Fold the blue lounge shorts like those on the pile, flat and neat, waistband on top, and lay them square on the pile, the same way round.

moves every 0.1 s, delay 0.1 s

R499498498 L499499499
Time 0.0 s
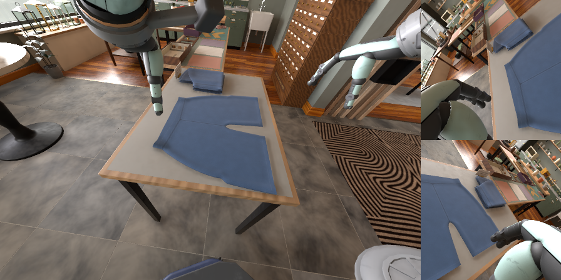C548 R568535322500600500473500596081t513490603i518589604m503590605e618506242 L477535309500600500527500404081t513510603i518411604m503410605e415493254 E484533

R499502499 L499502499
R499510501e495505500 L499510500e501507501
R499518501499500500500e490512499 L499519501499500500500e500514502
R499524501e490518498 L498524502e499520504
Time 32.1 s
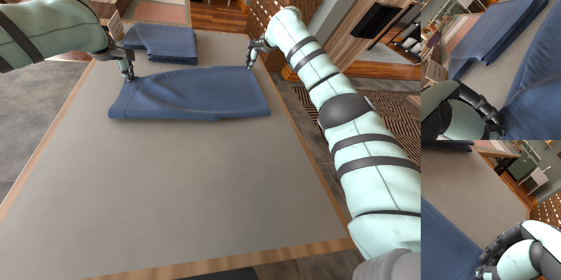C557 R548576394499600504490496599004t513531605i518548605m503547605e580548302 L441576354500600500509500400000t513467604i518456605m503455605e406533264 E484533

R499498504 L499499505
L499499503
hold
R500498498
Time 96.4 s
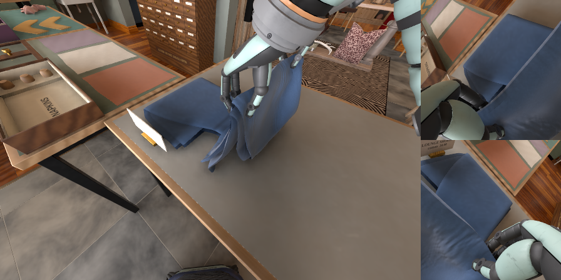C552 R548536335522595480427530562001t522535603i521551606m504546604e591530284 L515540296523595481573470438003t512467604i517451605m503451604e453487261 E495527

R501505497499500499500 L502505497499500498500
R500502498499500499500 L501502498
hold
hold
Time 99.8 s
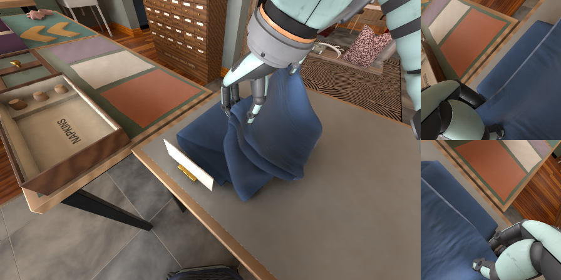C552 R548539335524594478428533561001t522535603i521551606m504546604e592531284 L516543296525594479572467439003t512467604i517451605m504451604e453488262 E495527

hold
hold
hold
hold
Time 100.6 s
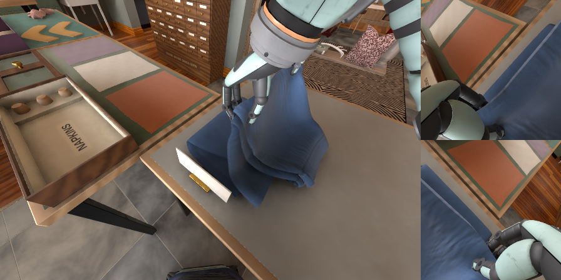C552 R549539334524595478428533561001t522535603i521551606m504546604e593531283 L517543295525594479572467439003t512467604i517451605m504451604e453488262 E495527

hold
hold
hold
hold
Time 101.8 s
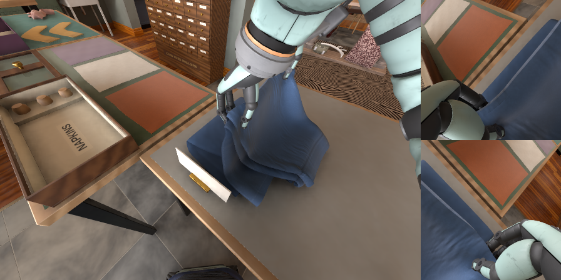C552 R546543337527593477429536561001t522535603i521551606m504546604e590533286 L514547297527593477571464439003t512467604i517451605m504451604e450490265 E495527

R492509504499500498500 L494508503498500498500
R492509504499500498500 L493509504
R493509505499500498500 L493508504499500498500
R492509505499500498500 L493508503498500498500
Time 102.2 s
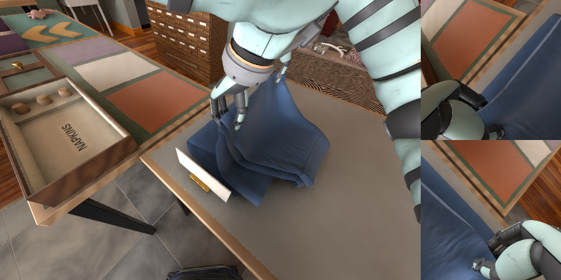C552 R543548339530592475430539560001t522535603i521551606m504546604e586535287 L512552299529592475570462440003t512467604i517451605m504451604e447493267 E495527

R492510505499500498500 L493509504498500498500
R492510504498500498500 L493510504498500498500
R492510505498500498500 L493510504499500497500
R491510505498500498500 L493509504499500497500
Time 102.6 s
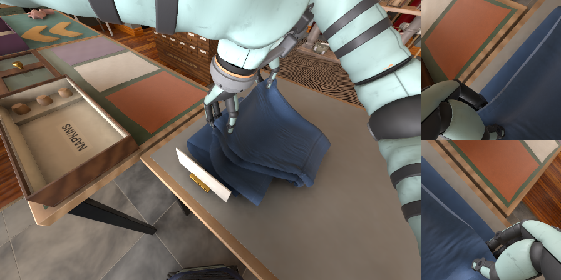C552 R540553342532590472431543559001t522535603i521551606m504546604e582537289 L509557302532591472569458441003t512467604i517452605m504451604e444496270 E495527

R491511505498500497500 L492509504498500498500
R492511504498500497500 L492509504498500498500
R492510504499500497500 L493509504498500497500
R492508504499500498500 L493508504498500497500
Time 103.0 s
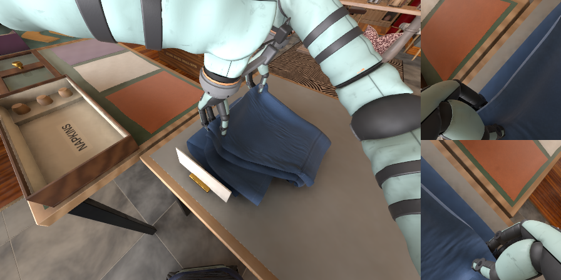C552 R537559345536588469433547557001t522535603i521551606m504546604e576538291 L507561304535589470567453442003t512467604i517452605m504451604e440500272 E495527

R493508504498500498500 L493507504498500498500
R493507503498500498500 L494506504498500498500
R494507503499500498500 L495505504
R494506503499500498500 L494505503499500498500
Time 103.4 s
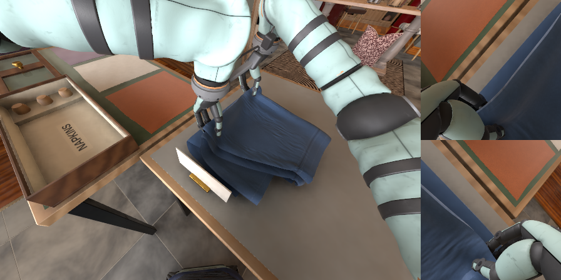C552 R534563347539586467434551556001t522534603i521551606m504546604e570540292 L504565306538586467565449444003t512467604i517452605m504451604e436504274 E495527

R495505502 L494504503499500498500
R495505502499500499500 L495504503499499498500
R496504502499500498500 L496504502499499499500
R495503501 L496503502499500499500
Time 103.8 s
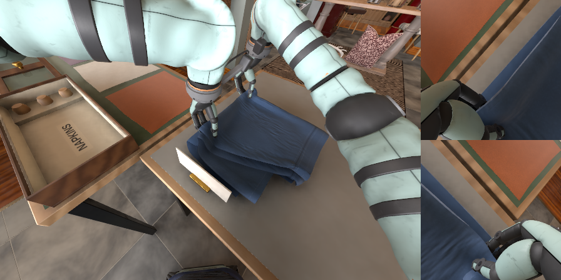C552 R532567349541584465436554555001t522534603i521550606m504546604e564540293 L502568308541584465564446445003t512467604i517451605m504451605e433507275 E495527

R496503501500500499500 L496502502
R496502500499500499500i495479491 L496501502499500499500
R497502500 L496501501
R497501500500500499500 L497501501500500499500
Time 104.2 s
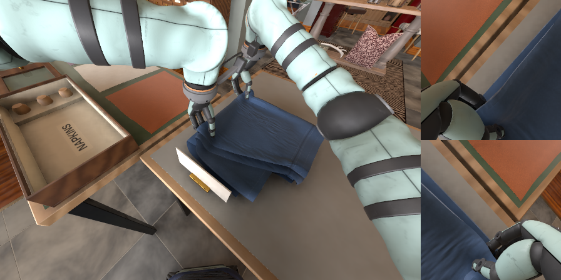C552 R531568350542583464436555554001t521535603i519551606m504546604e562540293 L501569309542583464564445446003t512467604i517451605m504451605e432508276 E495527

R497501500t497526486i498478490 L497501501
hold
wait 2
R499498498 L499499500
R499498499500501500500 L498499500499500500500
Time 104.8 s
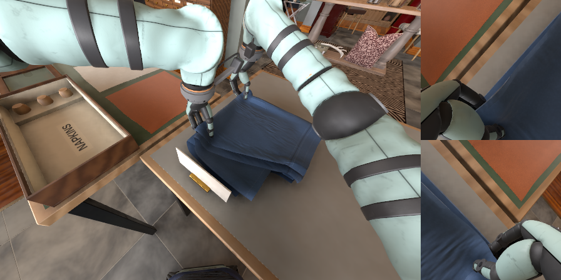C552 R530569351543583464437556554001t520535603i517550606m504546604e559540294 L500570310543583464563444446004t512467604i517451606m504451605e431509276 E495527

R498499499 L498499500
R498499499 L498499501
R498498499500500499500 L497499501
R498498499 L497499501
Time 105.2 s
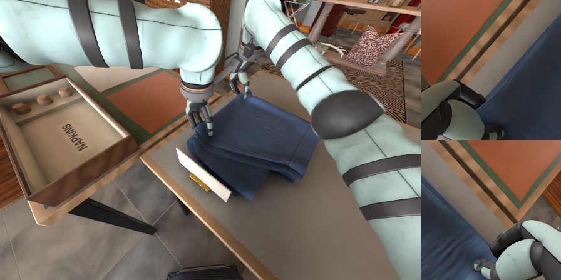C552 R529570352542583464437556554001t520535603i517550606m504546604e558540294 L500570310543583463563444447004t512467604i517451606m504451605e431510276 E495527

R498498499501500501500t496520491i499482493m500495498 L497499501501500502500t503478490i500516493m500507497
R499497499502501503500t494505498i500492497m499501500 L497498501502500503500t502493497i501506497m500502499
R499496499502501503500t493495501i501499499m499504501 L498497501503500503500t501503500i501499499m500499500
R499496498503500503500t493494501i501500499m500504501 L498497501503500503500t500505501i500499500m500499500
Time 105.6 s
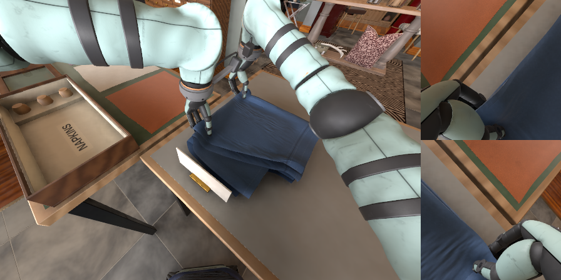C552 R529569352541584464436554555002t519534604i517550606m504546604e558539294 L499570311541584464564445446005t512468604i518451606m504450605e431509276 E495527

R498496498503500503500t493492500i500503499m500506500 L497497501503500503500t500507501i499497500m500497500
R499497498502500503500t495495500i500502500m500504500 L497497500503500503500i499497500
R499497498502500502500t496493500i500505500m500505500 L498497500503500502500t500507500i499495500m500495500
R499497499503500502500t499496500i500503500 L498497500502500502500t500503500i500497500m500498500
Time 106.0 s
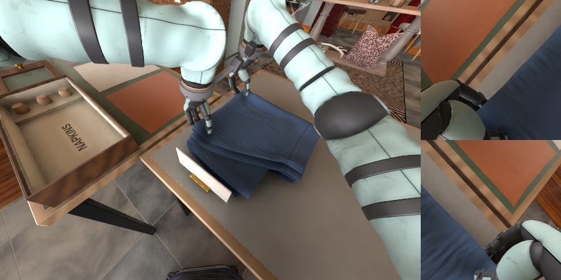C552 R528568352537587467434550557015t512526604i518553605m503553605e561540293 L498569312537587468566451444015t512475605i517447605m504447605e432507275 E495527

R499496499503500503500t501496500i500504500m500504500 L498497501502500503500t500504500i500496500m500496500
R499496498502500503500t502499500m500502500 L498497501503500503500t500501500i501499500m500498500
R499497498502500503500t502497500i500504500m500504500 L497497500503500503500t500503500i500496500m500496500
R499497499503500503500t501498500i500502500m500502500 L497497500503500503500t500501500i500499500m500498500
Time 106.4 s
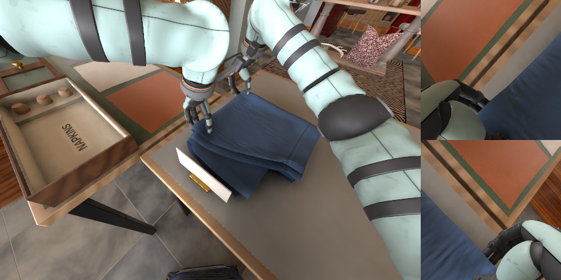C552 R527568353534589471432545558023t512521604i518557605m503557605e563541293 L497569313534590471568456442023t512479605i517443605m504443605e433506275 E495527

R499497499503500504500t500496500i500504500m500504500 L498497501503500504500t500504500i500495500m500495500
R499497499503500504500t500498500i500502500m500502500e501508500 L498497501503500504500t500501500i500499500m500499500
R499497499503500503500t500495500i500505500m500505500 L498498500503500503500t500505500i500495500m500495500
R498497499503500503500t500498500i500502500m500502500 L498498500503501503500t500502500i500499500m500499500
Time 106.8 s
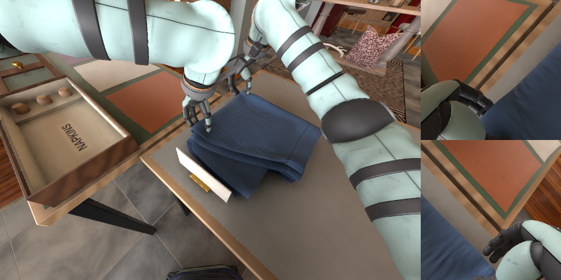C552 R527567354529592475430538560030t512518604i518561605m503561605e566544293 L496568313529592475571462440029t512481605i518439606m503439606e435505274 E495527

R498497499503500504500t500495500i500505500m500505500 L497497501503500504500t501506500i500494500m500495500
R499497498503500504500t500498500i500502500m500502500 L497497501503500504500t501501500i500499500m500499500
R500497499503500503500t500494500i500505500m500505500 L498497500503500503500t500506500i500494500m500494500
R499497499503500503500 L498497500503500503500
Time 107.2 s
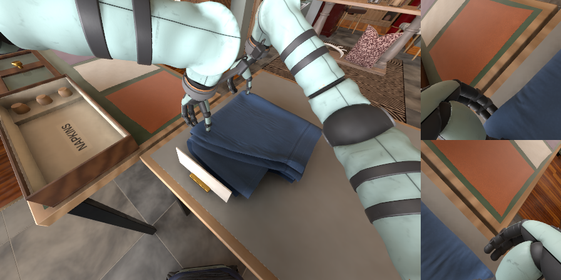C552 R526567354524595479428532562038t512514604i518565605m503565605e568546293 L495568314523595479572468438037t513485605i518435606m503436606e436503274 E495527

R498495499503500503500 L498495500503500503500
R499493499502500503500 L499493500502500502500
R499491498502500502500 L499492500502500502500
R499491498502500502500 L499492499502500503500
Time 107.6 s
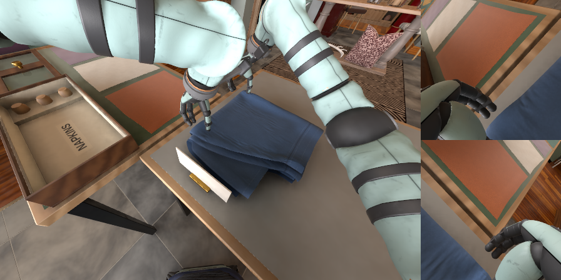C552 R526565354520597483427526563046t512510604i518568605m503568605e570547292 L494566315520597483573474437046t512489605i518431606m503431606e438501273 E495527

R499491499502500502500 L499492499502500502500
R500491499502500502500 L498491500502500502500
R500489498502500503500 L499489499502500502500
R500487497502500503500 L500486497502500502500
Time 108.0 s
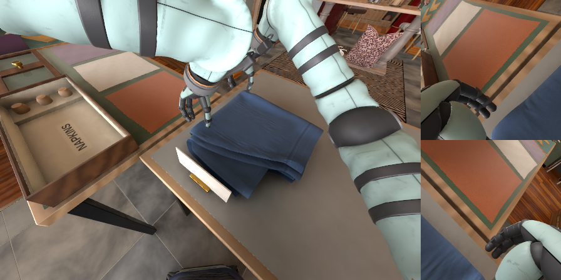C552 R525562355517598486426522564046t512510604i518568605m503568605e571546292 L493563315516598485574478437046t512490605i518431606m503431606e439499271 E495527

R501486497502500502500 L500485497502500503500
R502486498502500502500 L500485497502500503500
R502486498502500502500 L501486497502500502500
R501486497502500502500 L501486497502500502500
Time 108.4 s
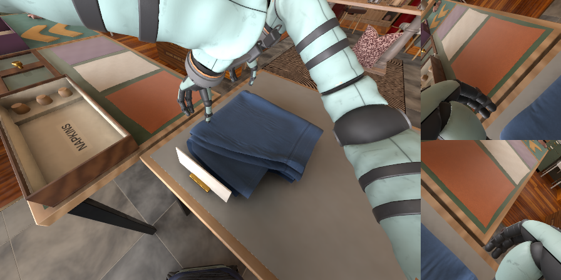C552 R526557354513599489425517564046t512510604i518568605m503568605e573544292 L493558315512599488575483436046t512490605i518431606m503431606e441496269 E495527

R502486496502500502500 L501486496502500502500
R504487495502500502500 L502486495502500502500
R505487495502500502500 L502487495502500502500
R504487496 L502488495
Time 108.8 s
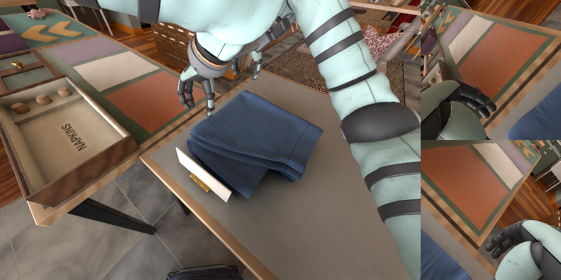C552 R527551354510599492425513565046t512510604i518568605m503568605e575543291 L494552314509599491575487436046t512490605i518431606m503431606e443492266 E495527

R502491497 L501493497e502503503
hold
L499499499
hold
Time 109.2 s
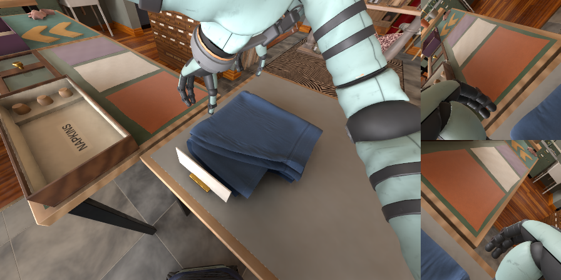C552 R528549353509599493425511565046t512510604i518568605m503568605e576542291 L495549313508599492576489435046t512490605i518431606m503431606e444491266 E495527

R500499498t501498500i500502500m500502500 L500498498501500500500
R502499497501500501500t501497500i500503500m500503500 L501500498501500501500
R505500495t500498500i500502500m500502500 L502502498501500501500
R508502494501500501500t500494500i500506500m500506500 L503504498501500501500
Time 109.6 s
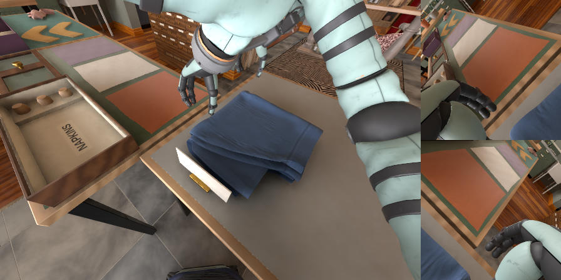C552 R529549353508599493425511565049t513509604i518570605m503570605e577542291 L495550313507599493576490435046t512490605i518431606m503431606e444491266 E495527

R509503493501500502500t500498500i500502500m500502500 L503505497502500501500
R509504493502500502500t500493500i500507500m500507500 L504506497502500502500
R509506493502500502500t500498500i500502500m500502500 L504506497502500502500
R509507493501500502500t500493500i500507500m500507500 L503507497502500501500
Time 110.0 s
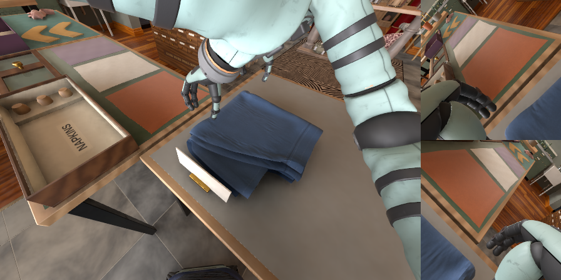C552 R533551351506600495424507565057t513505604i518574605m503574606e583546289 L497553312505600495576493435046t512490605i518431606m503431606e446492266 E495527

R509507493501500501500t500498500i500502500m500502500 L503508497502500501500
R507508494501500501500t500493500i500507500m500507500 L503509497501500501500
R506509495501500502500t500497500i500503500m500503500 L503510497501500502500
R505510496501500502500t500493499i500507499m500508499 L502510497
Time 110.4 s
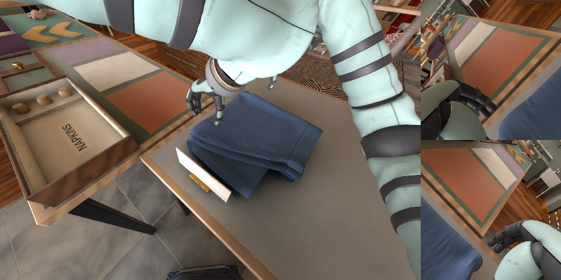C552 R536555348503600497424504565068t513499605i518580606m503580606e588551287 L499557312503600498576496435046t512490605i518431606m503431606e449493267 E495527

R504511496501500501500t500497500i500503500m500503500 L502509498501500501500
R503511496501500501500t500494499i500506499m500506500 L501509498501500501500
R503511497501500501500t500499500i500501500m500501500 L501510498501500501500
R502511497t500497499i500502499m500503500 L501509498
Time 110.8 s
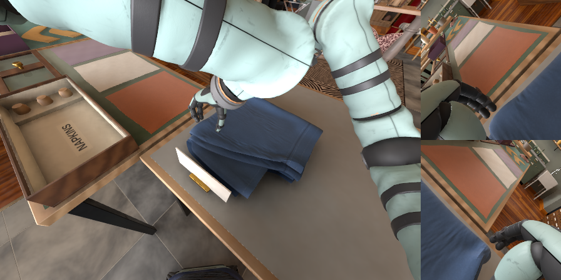C552 R539561347501600499424501565081t512493604i518587605m503586605e592556284 L500562311501600499576499435046t512490605i518431606m503431606e452495268 E495527

R501511497 L500508498501500500500
R500509498501500501500e498513498 L500507498501500500500
R500507499 L500505499
R500504499 L500502499
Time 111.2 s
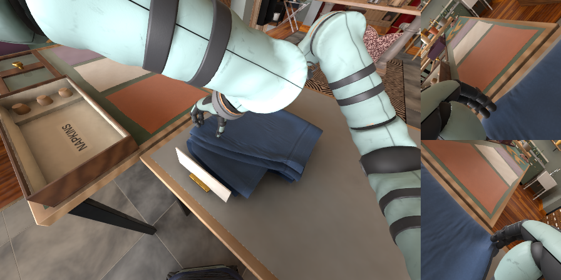C552 R539566347499600500424499565081t512490603i518588604m503589605e594561282 L500566311500600500576500435046t512490605i518431606m503431606e453496269 E495527

hold
hold
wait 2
R499499499 L499500499
R499500498 L499501499
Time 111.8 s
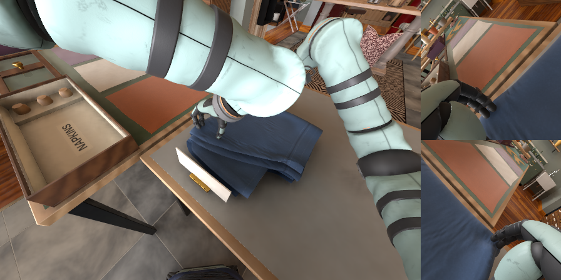C552 R540568347499600500424499565081t512490603i518589604m503589605e594562282 L501567311500600500576500435046t512490605i518431606m503431606e453497269 E495527

R499500498 L499501499
R499500499 L499501499
L499501499
R499500499m501500500 L499501499
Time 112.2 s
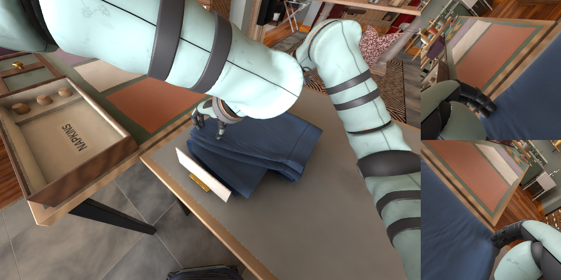C552 R539568347499600500424499565081t512490603i518589604m503589605e594562282 L500568311500600500576500435046t512490605i518431606m503431606e453497269 E495527

L499501499
R500500498 L499502499
R500500498 L499502499
R499500499
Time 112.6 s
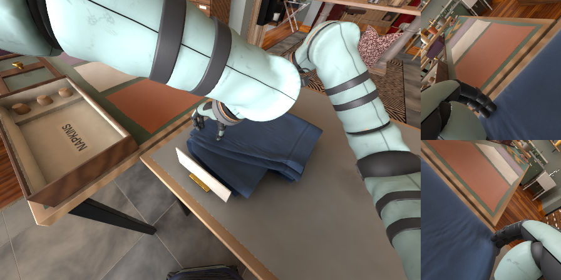C552 R540569347499600500424499565081t512490603i518589604m504590605e594563282 L500570311500600500576500435046t512490605i518431606m503431606e454498270 E495527

R499500499 L499500499t501500500
R499500499 L499501499
R499500499m500499500
L499501499
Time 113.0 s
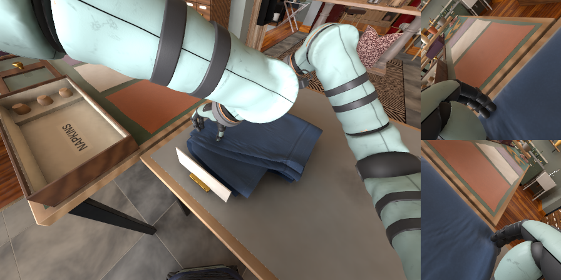C552 R540570347499600500424499565081t512490603i518589604m504590605e594563281 L500570311500600500576500435046t513490605i518431606m503431606e454498270 E495527

R500500499 Li500501499
R500501499 L500501499t500500499m500500499
L500502499
Rm499497501
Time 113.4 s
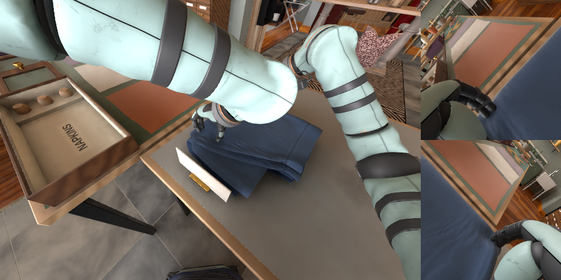C552 R540570347499600501424499565081t512490603i518589604m504591605e594564281 L500571311500600500576500435046t513490605i518431605m503431605e454499270 E495527

L499501499
Rt501500500m500496501 Li500501501
Rm500496501 Lt501500501
Rm500496501 Lm500501501
Rm500496501 Li501502500
Rm500496501
hold
Rm500496501
hold
Li500501500
Rt499500499
R500496499 L500497499
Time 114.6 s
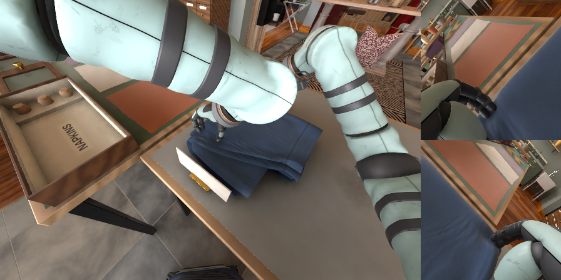C552 R540570347499600501424499565081t513489603i518589604m503590605e594564282 L500571311500600500576500435046t513490604i518432605m504432605e454499270 E495527

R500491499t499501499 L500493499m500499500
R500487499499500499500t500500501m500497500 L499490499
R500484499t500501501 L499486499
R500484498500500499500m500501499 L499484498i500499500
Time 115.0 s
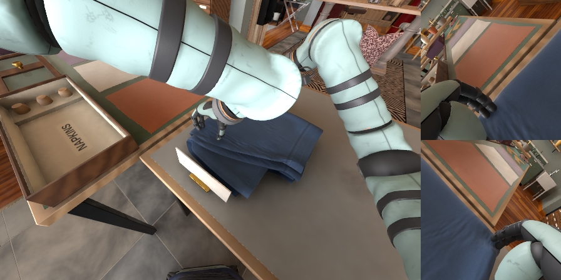C552 R540567347499600500424500565081t512490602i518589604m503587606e594561282 L500568311500600500576500435046t513490605i518432605m504431605e453497269 E495527

R500485497t501500500m500503499 L500483498500500501500
R501486497t500499500m500503500 L500482499t499500500
R503488496 L499482499
R506489493 L498482497
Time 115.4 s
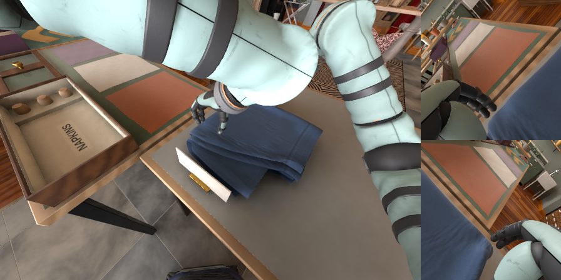C552 R540561346500600500424500565081t513490603i518589604m503589605e594557283 L501562311499600500576501435046t513490605i518432605m504431605e453494267 E495527

R509489491 L498482496
R511491489 L497482496
R512492487 L497483496
R512494487 L497484495
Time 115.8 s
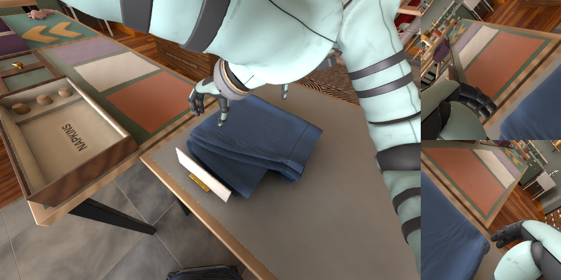C552 R544558343500600500424500565081t513489603i518589604m503589605e598555281 L500554310499600500576501435047t512490605i518431605m504431605e452490264 E495527

R512495488 L497486495
R511496489 L497488495
R509497490 L498490496
R505497494 L498494497
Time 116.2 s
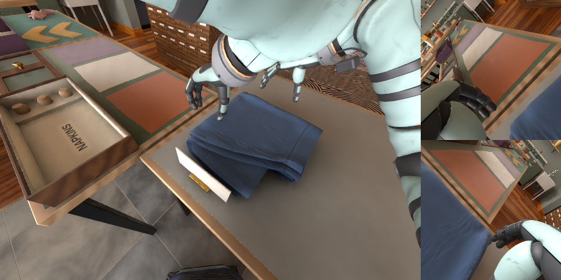C552 R550556338500600500424500565081t513489603i518589604m503589605e604554277 L499548308499600500576501435047t512490605i518431605m504431605e451487261 E495527

hold
R499499499 L499499499
hold
hold
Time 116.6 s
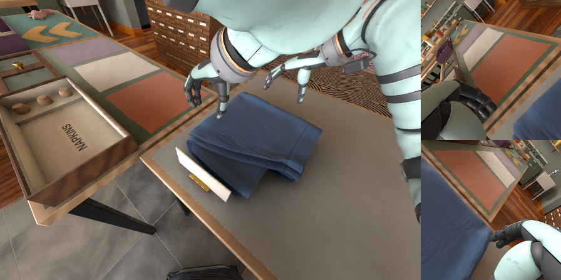C552 R551556337500600500424500565081t513489603i518589604m503589605e605554276 L499547308499600500576501435047t512490605i518431605m504431605e451486261 E495527

hold
R499495498 L499495498
R499486498e502480495 L499487497e505487492
R499477497501500500500e505463489 L499478497501500500500e510473485
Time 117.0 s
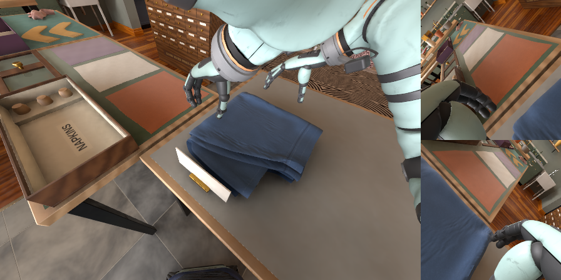C552 R551555337500600499424501565081t513489603i518589604m503589605e605554276 L499547308499600500576500435047t512490605i518431605m504431605e451486260 E495527

R500469495e502458487 L499471495e511469484
R500470496501500500500e498461491 L499470496e510472487
R499474500e496466493 L499474500e509476491
R499479502e495471494 L499479502e507480494
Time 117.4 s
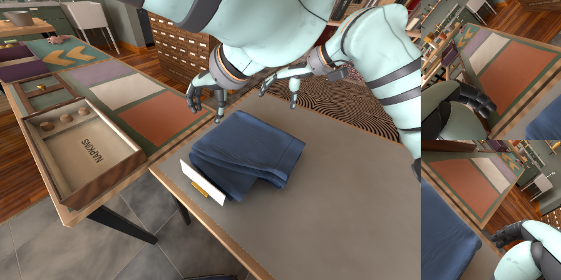C548 R550558345500600501424499565081t513490603i518589604m503589605e606551280 L498549316499600501576501435047t512490605i518431605m504431605e454488262 E495527

R499481501e495474495 L499482502e506482496
R499482500e494475495 L499482501e505483497
R499485500499500500500e493476495 L499484500e505484498
R499492500e494482496 L498491500500500499500e505489501
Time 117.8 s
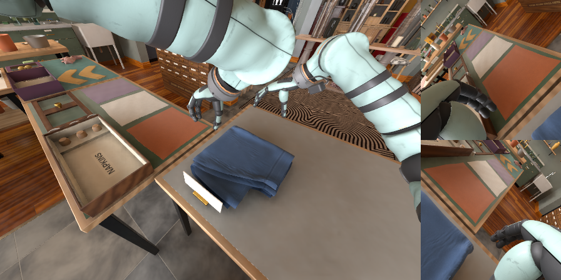C544 R550564354500600501424500565081t513490603i518589604m503589605e604552284 L497556324499600501576501435047t512490605i518431605m504431605e456493266 E495527

R499499500 L498499501
hold
R499500501
L500496499500500500500
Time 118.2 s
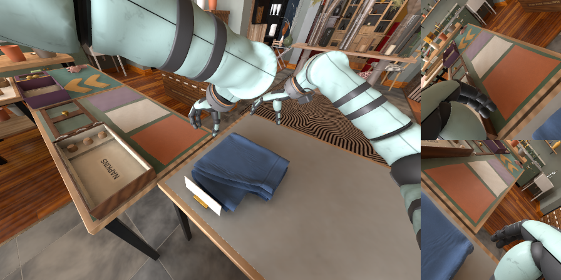C543 R549569357500600499424500565081t513490603i518589604m503589605e603553286 L497561328500600500576500435047t512490605i518431605m504431605e457494269 E495527

hold
R500495495 L499497496t500501500i500499500
R504497492500499499500 L498497496500502500500
R507498490 L497498495500503500500t500502500i500498500m500498500
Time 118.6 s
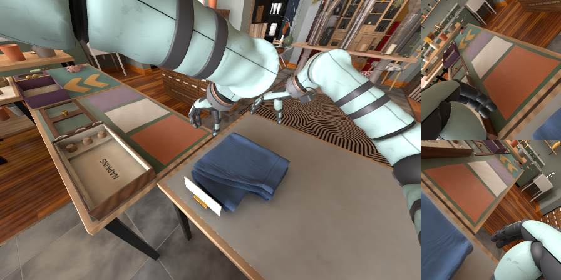C543 R550568356500600500424500565081t513490603i518589604m503589605e603553286 L497560327500600500576500435047t512490605i518431605m504431605e457494268 E495527

R510498487500499500500 L496498494500503500500
R512498485500498500500 L496497493500504500500t500503500i500497500m500497500
R513499483500498500500 L497497492500504500500
R514500482500498500500 L496497492500505500500t500504500i500497500m500497500
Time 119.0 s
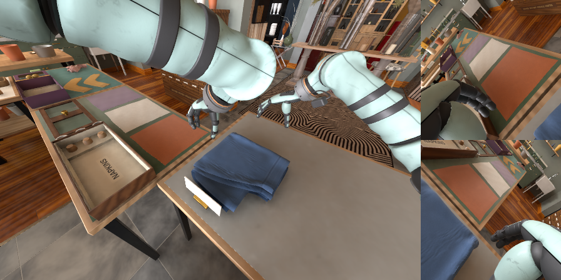C543 R555569351501600500422501563081t513490603i518589604m503589605e608553281 L496560325499600500572500431051t512492605i518429605m503428605e454492268 E495527

R515500481500498500500 L495496492500505500500i500497500m500497500
R515500480500498500500 L495497491500505500500t500504500i500497500m500497500
R515501479500497500500 L495497491500505499500i500497500m500497500
R515502479500497500500 L495497490500506500500t500504500i500496500m500496500
